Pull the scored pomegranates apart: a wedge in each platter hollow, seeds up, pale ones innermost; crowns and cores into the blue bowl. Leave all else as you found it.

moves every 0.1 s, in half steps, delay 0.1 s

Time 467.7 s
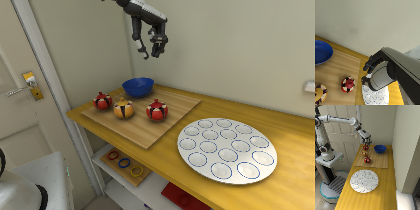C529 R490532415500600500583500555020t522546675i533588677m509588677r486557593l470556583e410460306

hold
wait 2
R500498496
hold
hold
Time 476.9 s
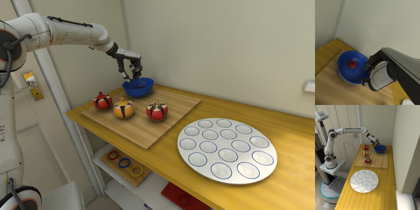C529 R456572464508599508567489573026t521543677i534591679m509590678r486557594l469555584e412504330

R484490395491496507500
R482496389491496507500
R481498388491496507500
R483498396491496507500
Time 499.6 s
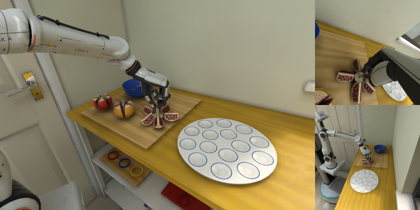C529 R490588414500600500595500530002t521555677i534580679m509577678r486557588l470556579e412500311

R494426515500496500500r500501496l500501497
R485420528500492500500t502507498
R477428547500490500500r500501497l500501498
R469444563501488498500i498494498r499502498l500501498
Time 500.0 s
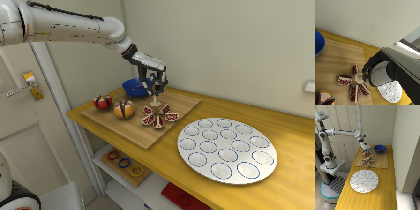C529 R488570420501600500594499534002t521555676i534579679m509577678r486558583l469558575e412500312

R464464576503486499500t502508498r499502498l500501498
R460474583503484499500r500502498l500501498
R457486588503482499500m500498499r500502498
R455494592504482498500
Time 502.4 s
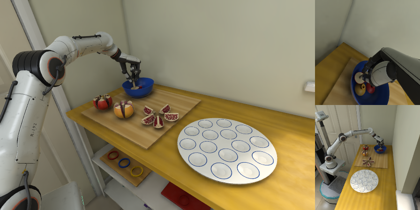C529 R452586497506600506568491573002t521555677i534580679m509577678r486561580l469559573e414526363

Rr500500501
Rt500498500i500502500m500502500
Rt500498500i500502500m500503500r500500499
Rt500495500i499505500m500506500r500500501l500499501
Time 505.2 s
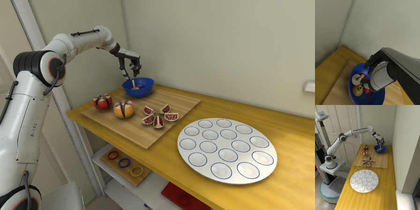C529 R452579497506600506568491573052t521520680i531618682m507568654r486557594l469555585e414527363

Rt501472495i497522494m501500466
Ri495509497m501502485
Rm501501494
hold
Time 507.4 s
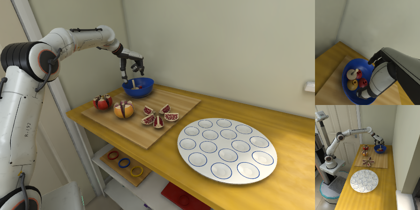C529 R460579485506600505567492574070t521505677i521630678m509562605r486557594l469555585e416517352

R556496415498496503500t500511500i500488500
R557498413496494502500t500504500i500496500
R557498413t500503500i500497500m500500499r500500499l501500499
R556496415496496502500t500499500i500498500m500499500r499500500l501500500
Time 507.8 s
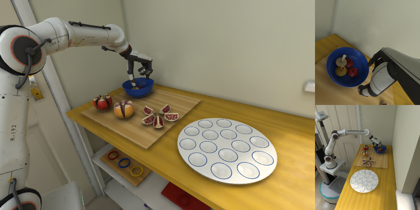C529 R472579467504600504564494577056t521514677i521620678m509562605r486557594l470555585e419509338

R557496413496496502500t500504500i500495500
R556498415496496502500i500495500m500500501
R555504416496496502500t500500499i500499500
R555510416496496502500t500504500i500495500m500500499r500500499l500500499
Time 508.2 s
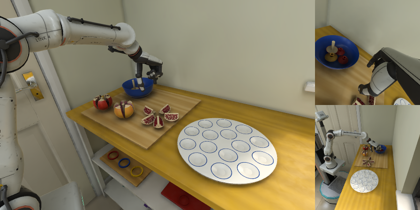C529 R483579450502600503562497579050t521517677i521615678m509562606r486557594l470555585e419505329

R554518418497494501500t500502500i500499500m500500499r501500500l501500500
R551526423497494501500t500504500i500497500r500500499l500500499
R543532435t500499500i500501500m500500501r500500501l500500501
R535532446496498502500t500499500
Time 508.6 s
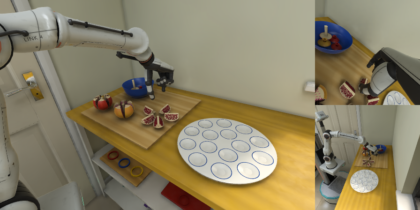C529 R496585432501600501558499581046t521520676i521613678m509562605r486557593l470555584e420502319

R523524462
R514514476
hold
R501500494
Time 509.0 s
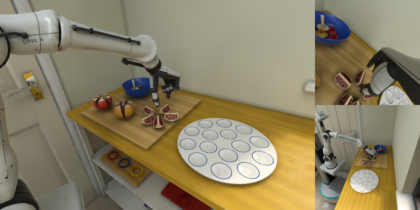C529 R499589427500600500558500582048t521519676i521614678m509562606r486557594l469555585e421502318

hold
hold
R501508498
R501522498
R499538497
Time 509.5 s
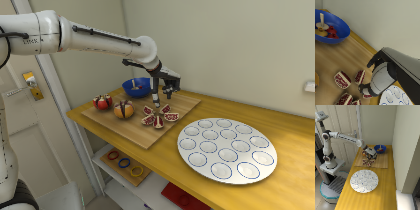C529 R499591426500600500558500582048t521519676i521614678m509562606r486557594l469555585e421502318

R499546497
R499538497
R499524497t500503500i500497500
R499512497t500509500i500492500
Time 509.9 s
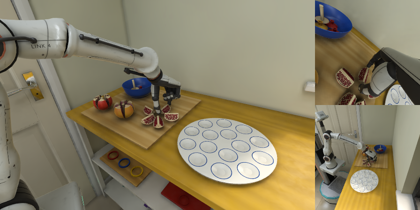C529 R499599426500600500558501582048t521519676i521614678m509562606r486557594l469555585e423503320

R499504497t500502500i500499500r500500499
R499500497t500505500i500496500m500500498r500501498l501500498
Rt500508499i500492499m500499495r500500496l501501496
Rr500500496
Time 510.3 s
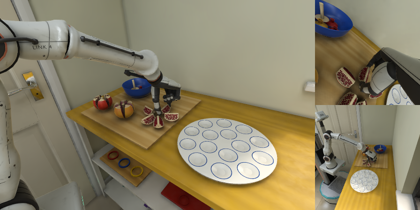C529 R499601426500600500558500582039t521525677i521608678m509562605r486557593l470555584e423503320

Rt501508499i501492499m500500495r500500496l501501496
R499496497i501492499m500500495r500500496l501501496
R499486497m500500496r500500496
R500474496t500507499m500500496r500501496l500501497
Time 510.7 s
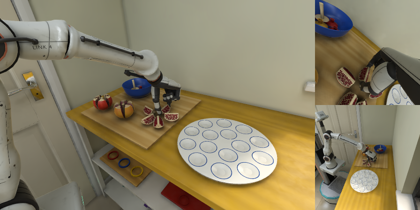C529 R499600426500600500558500582036t522527676i521606678m509561597r486557587l470557578e423503320

R506458490m500500496r500501496l500501497
R512446479m500500496r500501496l500501497
R522442464m500501496r499501496l500501497
R534448448500502500500
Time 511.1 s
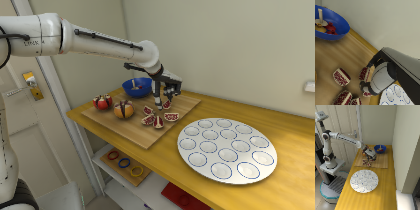C529 R502590422500600500558500582036t522527676i521606678m509561592r486558582l469559574e421502316

R547466430500504500500m500502498r499502498l500501498
R551482419500504500500
R556492410499504502500
R558496411499504502500m500501499r500502499
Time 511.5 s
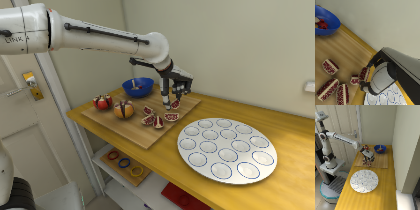C529 R512585408500600500560499580036t522527676i521606678m509563590r485560580l469560572e420501312

R557500413500504500500
R558500411498506499500
R556498410
R557498413498504499500
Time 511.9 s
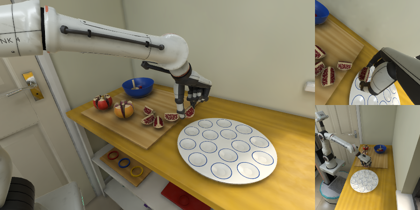C529 R526585387500600500563500578037t522527676i521606678m509564589r486561579l469560572e421500308

R558498411500504500500
R557498413500504500500
R557498413498506499500
R557498413
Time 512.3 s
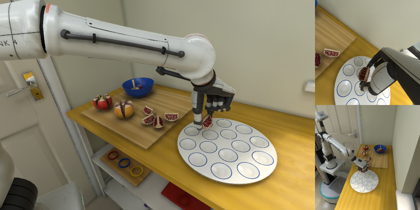C529 R539585367500600501565499576037t522527676i521606678m509564589r486561579l469560572e425501305

R555498412497504501500
R557502413497506501500
R556508415
R551514419498504499500
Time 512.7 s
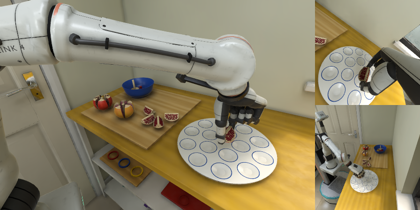C529 R551586348499600500568500574037t522527676i521606678m509564589r486561579l469560572e433503303

R545520429500504500500
R536522444501504498500
R524520461
R513512478
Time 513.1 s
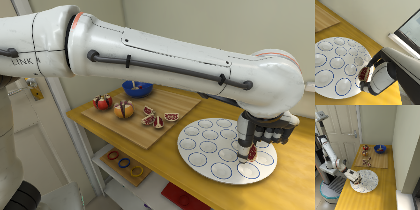C529 R559591336499600501569500572037t522527676i521606678m509564589r486561579l469560572e439505301

R505504491
R499500497
R496498500498500499500
hold
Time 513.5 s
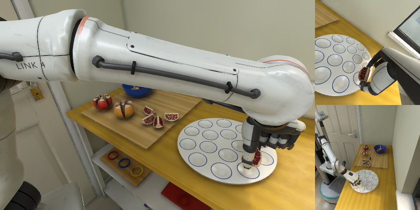C529 R560592334500600500569500572037t522527676i521606678m509564589r486561579l469560572e440506301

R497500501
R498508499
R498520499
R499532497
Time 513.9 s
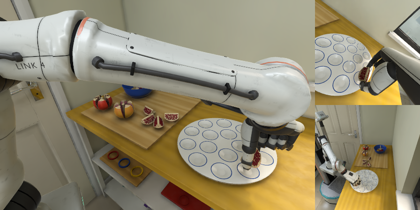C529 R560594334500600500569500572037t522527676i521606678m509564589r486561579l469560572e441506301

R497540498
R497532498
R498516499t500505500i501495500
R498508499t500502500i500498500
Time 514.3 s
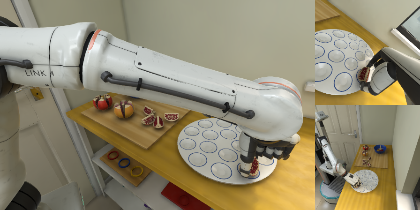C529 R560601334500600500569500572037t522527676i521606678m509564589r486561579l469560572e442507301

R498506499t500499500i500501500
Rt500499500i500501500
Rt500498500i500502500
Rt500498500i500502500
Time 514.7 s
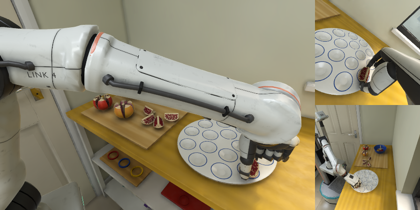C529 R560602334500600500569500572040t521525676i521608678m509564589r486561579l469560572e442507301

Rt500494500i500505500m500499502r500499502l500499502
Rm500499508
Rm500499508r500497508l501497507
R497498501m500500509r500498506l501499504
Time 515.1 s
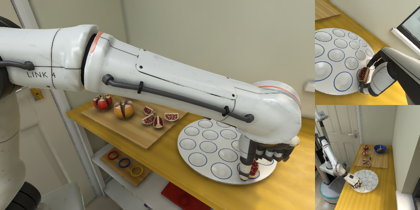C529 R560602334500600500569500572047t521519676i521613678m509563596r486559583l469558575e442507301

R496498502i500501500m500499508l501498507
Rm500499507r500498505l501499506
Rl501498504
Rr500499504l501500502
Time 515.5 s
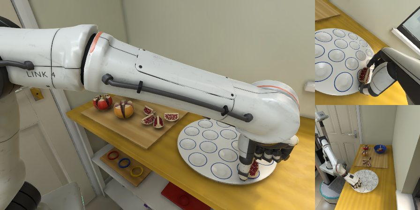C529 R560602334500600500569500572048t521519676i521614678m509562605r486556591l470555583e442507301

Rr500500502l501500501
R497494501r500501502
R495484501r500501502l500500501
R488470509
R477456519500502500500
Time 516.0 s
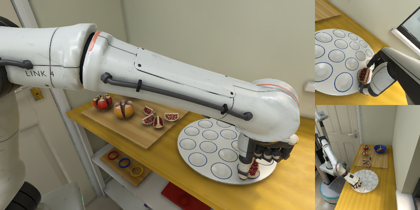C529 R560601335500600500569500572048t521519676i521614678m509562605r486557593l470555584e442506301

R461452535
R443454548
R430466558
R424480564
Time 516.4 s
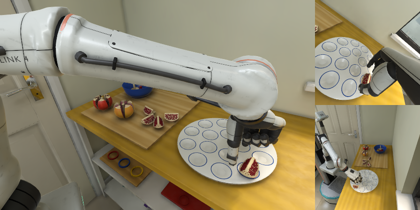C529 R550591343501600500570500571048t521519676i521614678m509562605r486557594l470555585e429502302

R421490569499502502500
R417496572
R418498570
R421498569502500501500
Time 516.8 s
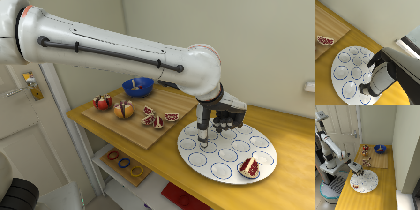C529 R533589359500600499571500570048t521519676i521614678m509562605r486557594l470555585e416499302

R420498571502502501500
R420498568
R418498570
R420498571
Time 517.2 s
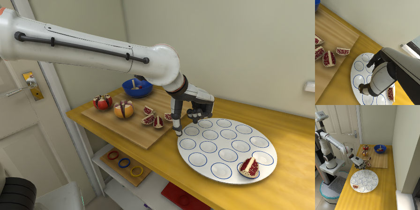C529 R517589373500600499572500570048t521519676i521614678m509562605r486557594l470555585e408499300

R420500571502502501500
R420500568
R420500568
R420498571
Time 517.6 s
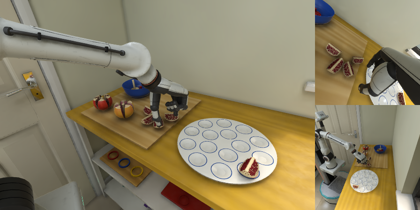C529 R498589390501600500573500569048t521519676i521614678m509562605r486557594l470555585e403499296

R425498567501502503500
R436500557
R451500543502500501500
R467500527
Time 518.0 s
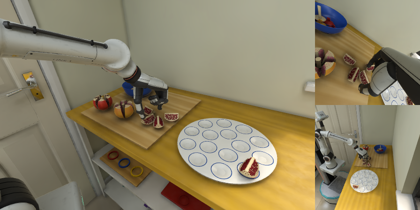C529 R484589403500600499573500568048t521519676i521614678m509562605r486557594l470555585e404498296

R483498513
R492498505
hold
hold
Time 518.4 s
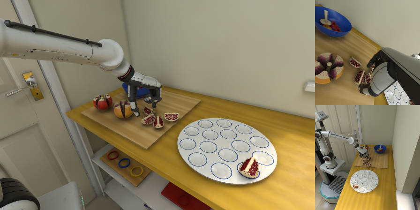C529 R479589407500600500573500568048t521519676i521614678m509562605r486557594l470555585e404498297

hold
hold
R501500498
R502500497
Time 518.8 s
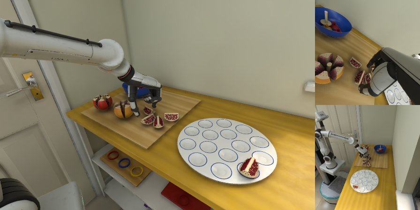C529 R479589407500600500573500568048t521519676i521614678m509562605r486557594l470555585e404498297

R502500497
hold
hold
R501510498500502500500
R501522498500504500500
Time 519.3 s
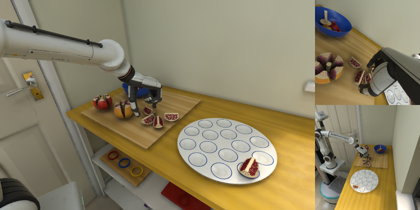C529 R479589407500600500573500568048t521519676i521614678m509562605r486557594l470555585e404498297

R500540500500504500500
R501546498
R499540497500502500500
R499522497t500503500i500497500
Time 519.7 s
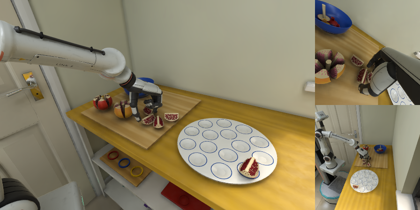C529 R480597407500600500574500567048t521519676i521614678m509562605r486557594l470555585e406498299

R501512498t500509500i500492500
R501506498t500502500i500499500
Rt500505500i500495500m500500498r500500498l501500498
Rt501508499i501492499m500500495r500500496l501500496
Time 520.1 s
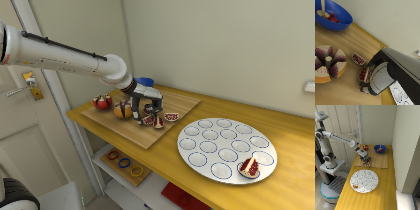C529 R480601407500600500575500566041t521524677i521610678m509562605r486557594l470555585e406498301

Rr500500496l501501496
Rt500508499i500492499m500500495r500500496l501501496
Rm500500496r500500496l501501496
R500486500m500500496r500500496
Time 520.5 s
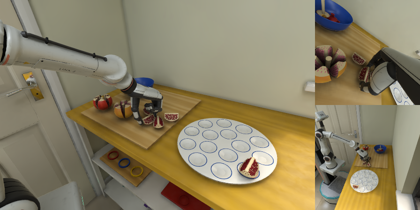C529 R480601407500600500575500566036t522527676i521607678m509562600r486557589l470556580e406498301

R501472498i501493499m500500496r500501496l500501497
R510456492500502500500m500500496r500501496l500501497
R522444483500508500500m500500496r499501496l500501497
R540444472500512500500m500501496r499501497l500501497
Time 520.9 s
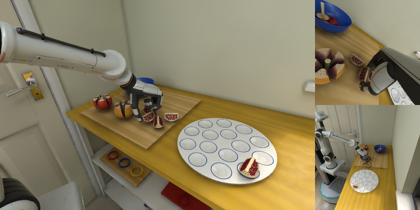C529 R481596407500600500575500566036t521527676i521606678m509562594r487558584l470558576e405498299

R560452461500516500500
R575470452500522500500m500502498r500502498l500501498
R585486444500526500500
R591494441498526499500
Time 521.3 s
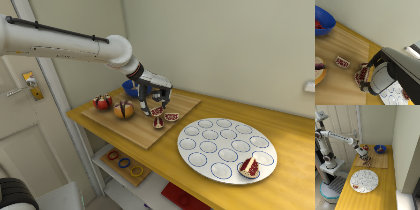C529 R495585398500600501584500554037t521527676i521606678m509564590r486559580l469559573e405498298

R593498439498526499500r499502499
R591500441498526499500
R594500440498526499500
R593500439498526496500
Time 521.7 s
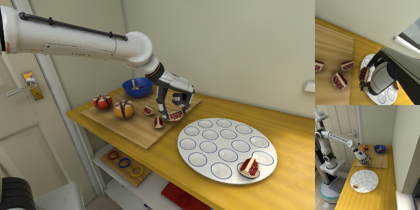C529 R512585386499600501592501539037t521527676i521606678m509564589r486561579l469559572e409499302

R593500439498526496500
R591500441499526497500
R594500440499526497500
R591500441499526497500
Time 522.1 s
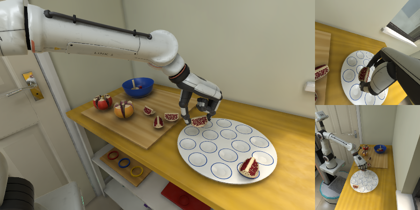C529 R535585372499600501598501518037t521527676i521606678m509564589r485561579l469559572e419500307

R593500439497528498500
R593502439497526498500
R590508442499526497500
R587518445499526497500
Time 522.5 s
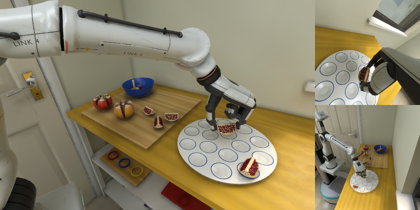C529 R555586359498600500600502499037t521527676i521606678m509564589r485561579l469559572e432504311

R584528445498526496500
R570542453498522496500
R558552462499520497500
R540550475499514497500
